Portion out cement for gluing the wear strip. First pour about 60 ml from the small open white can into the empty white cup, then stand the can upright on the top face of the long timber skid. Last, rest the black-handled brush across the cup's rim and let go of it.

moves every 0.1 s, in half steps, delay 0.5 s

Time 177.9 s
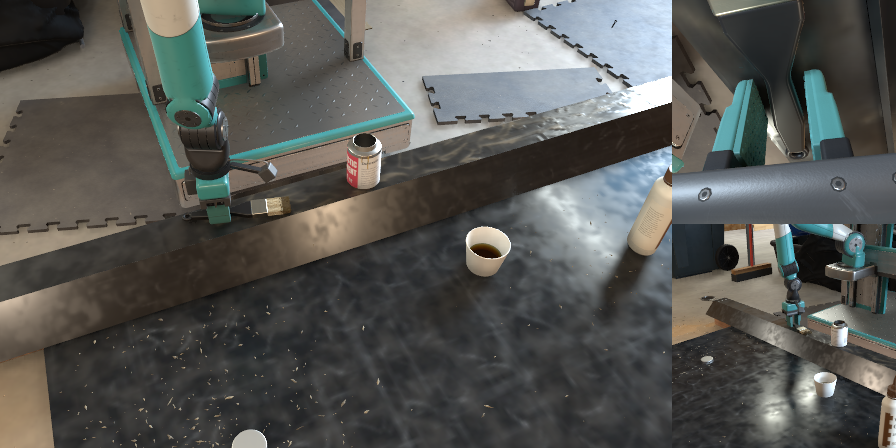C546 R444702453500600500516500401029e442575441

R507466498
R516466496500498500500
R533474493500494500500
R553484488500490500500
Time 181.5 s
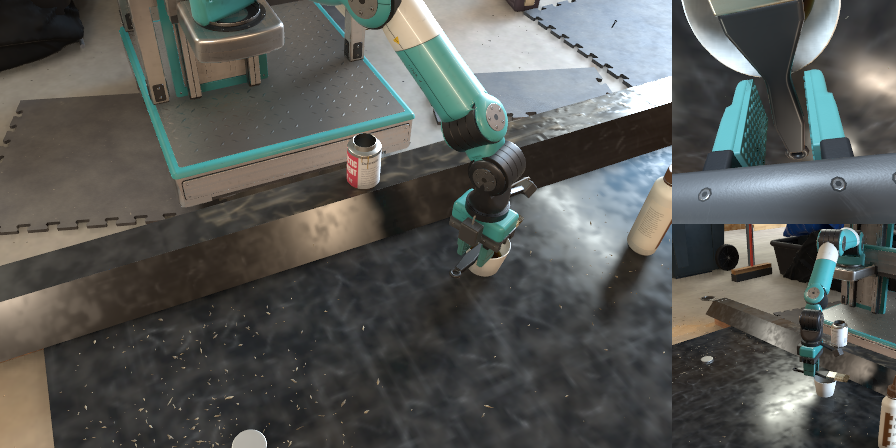C546 R559701427500600500574500432029e513598465

hold
hold
hold
R498502501
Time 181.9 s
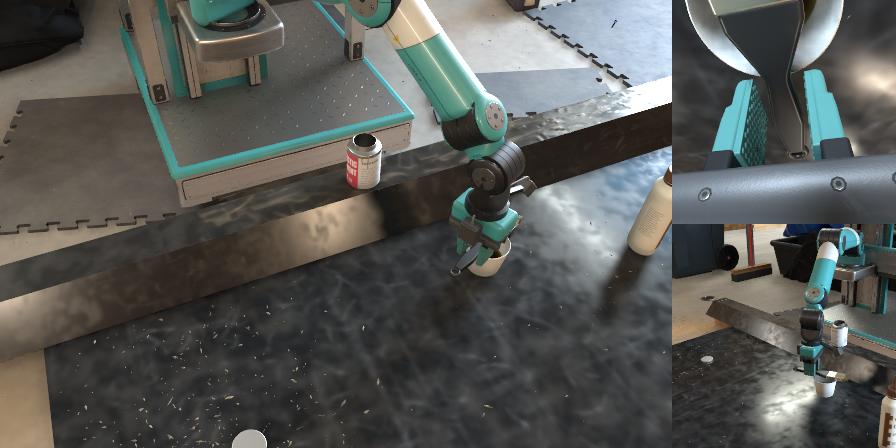C546 R559700427500600500574500432029e513598465

R497506503
R497508503
R498508501
R498508499
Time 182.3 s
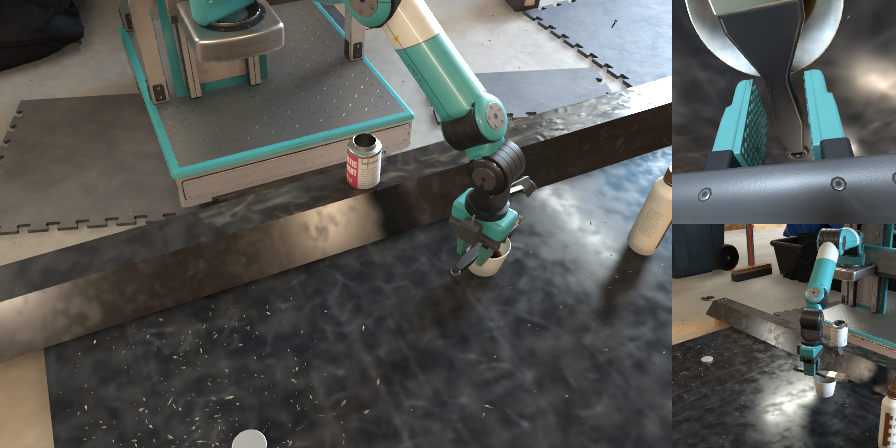C546 R559700427500600500574500432029e513598465

R498508499
R499506502
R498498501
hold
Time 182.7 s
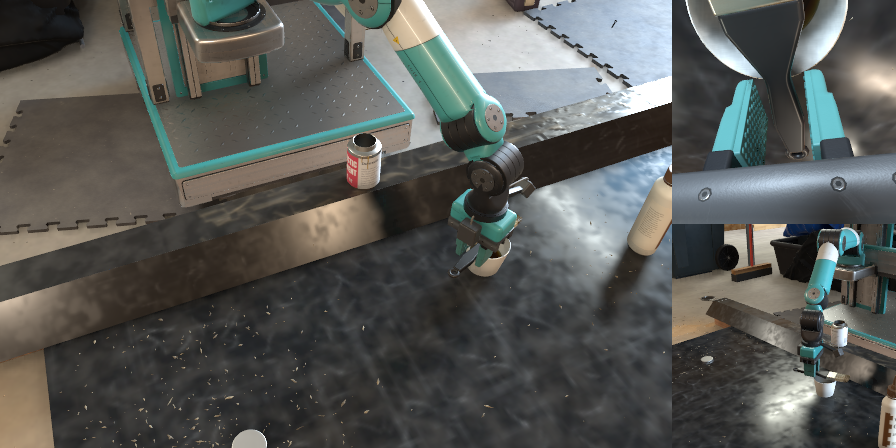C546 R559702428500600500574500432029e513599465

hold
hold
R500500500
hold
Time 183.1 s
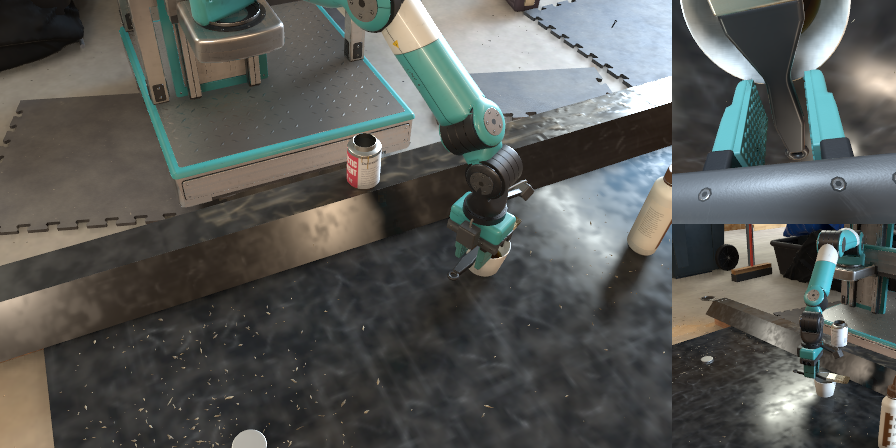C546 R559703428500600500573500432029e513599465

hold
hold
R498500501500500500520
hold
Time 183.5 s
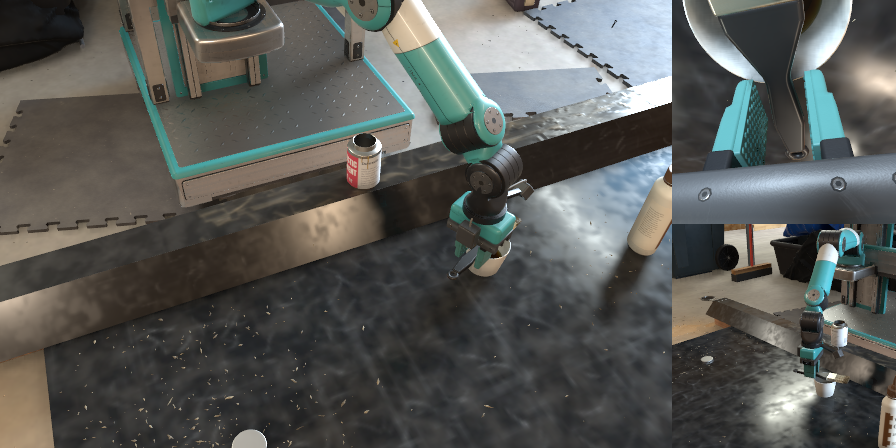C546 R559702428500600500574500432029e513599465

hold
hold
hold
R499494502
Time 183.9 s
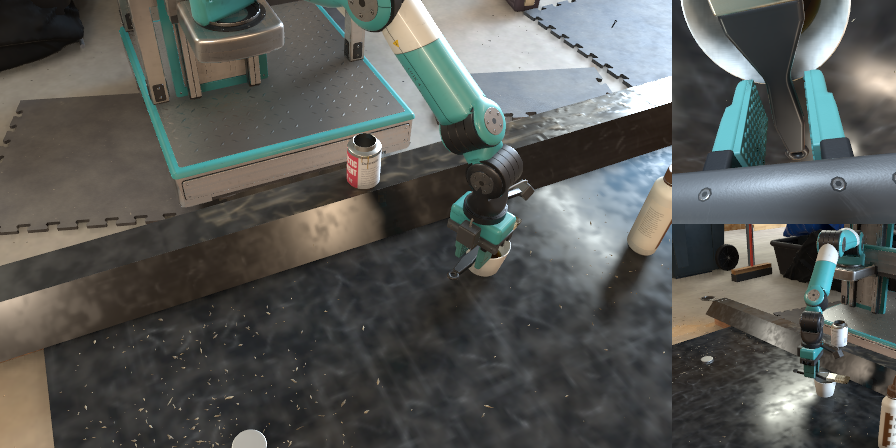C546 R559703427500600500574500432029e513599465

R499486502
R500468500
R498450501
R492436506
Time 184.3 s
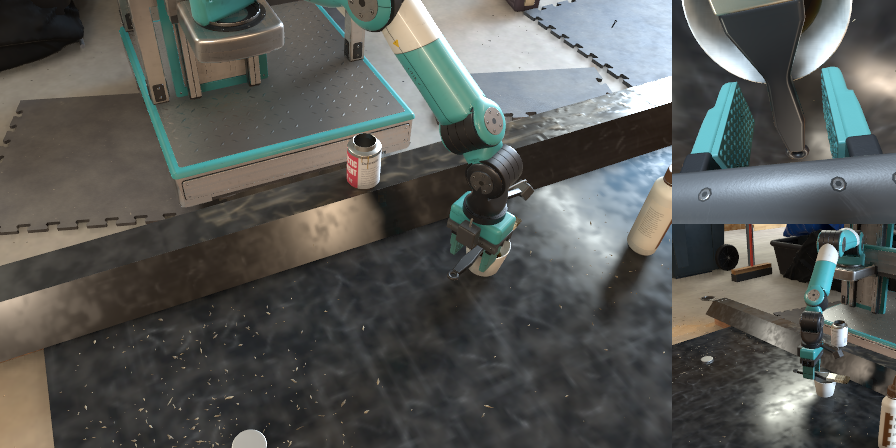C546 R559703428500600500574500432049e513599465

R482432514
R471432523
R462436531
R459446534
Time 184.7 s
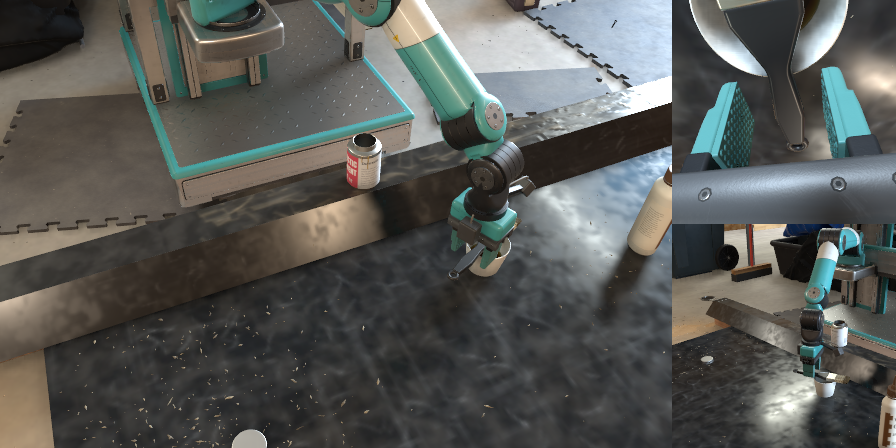C546 R559698428500600500574500432049e513594465

R459458534
R465478530500500500500
R473492524
R481500516
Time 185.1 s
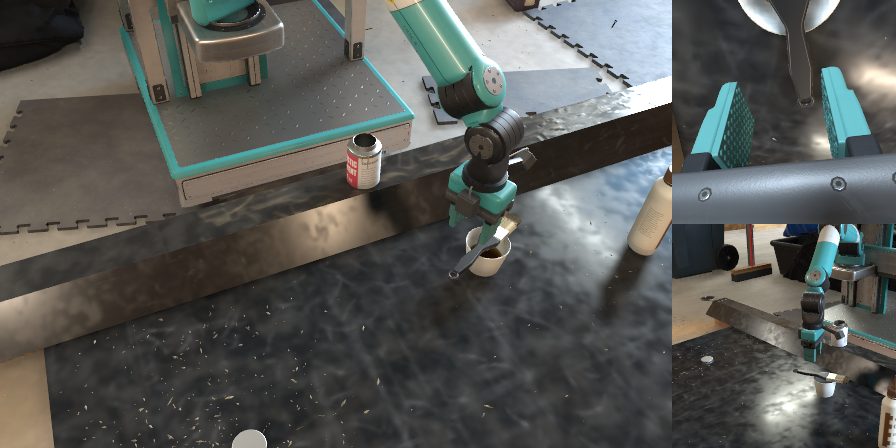C546 R555684431500600500574500432049e509578469

hold
hold
hold
hold
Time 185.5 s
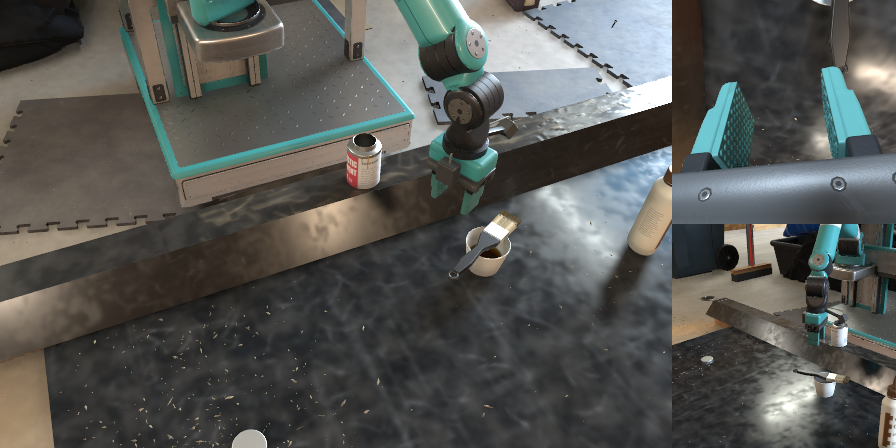C546 R547676438500600500574500432049e505568472

hold
hold
hold
hold
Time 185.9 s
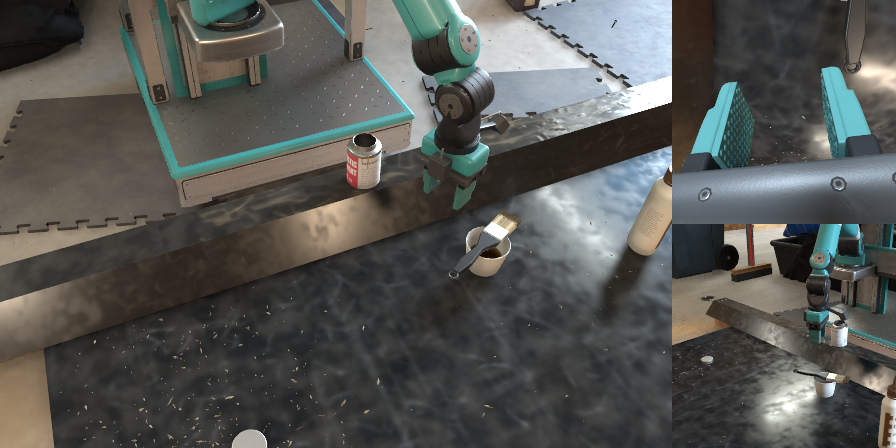C546 R546676439500600500574500432049e505567472

hold
hold
hold
hold
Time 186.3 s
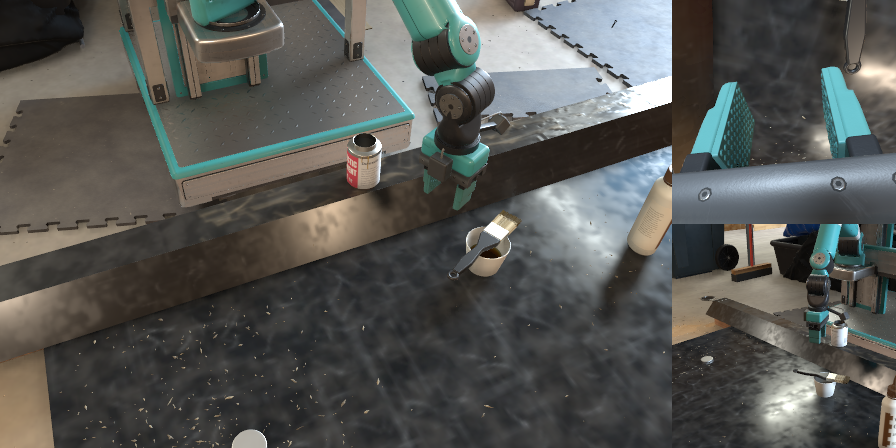C546 R546676439500600500574500432049e505567472

hold
hold
hold
hold
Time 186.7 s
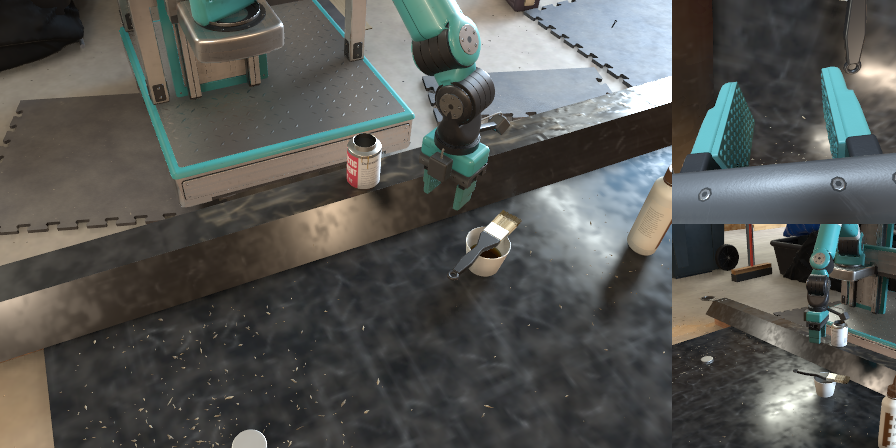C546 R546676439500600500574500432049e505567472

hold
hold
hold
hold
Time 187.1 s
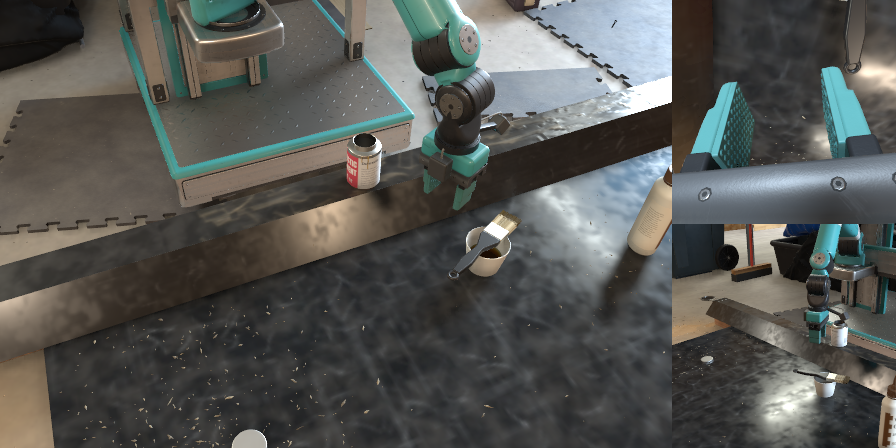C546 R546676439500600500574500432049e505567472

hold
hold
hold
hold
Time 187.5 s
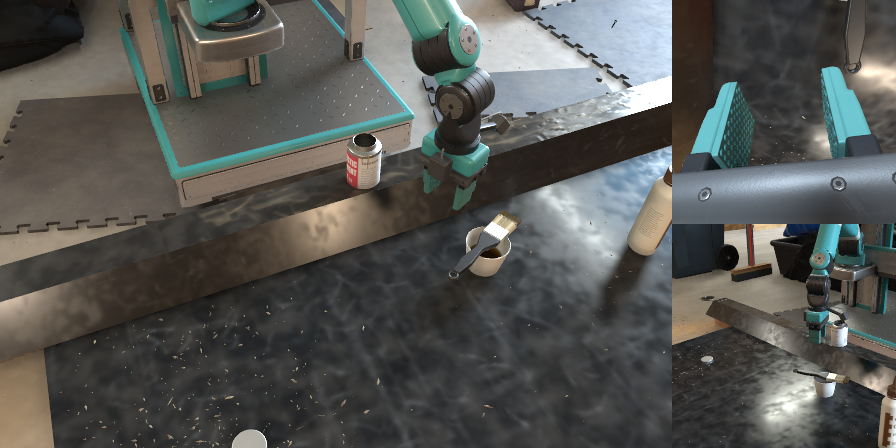C546 R546676439500600500574500432049e505567472

done
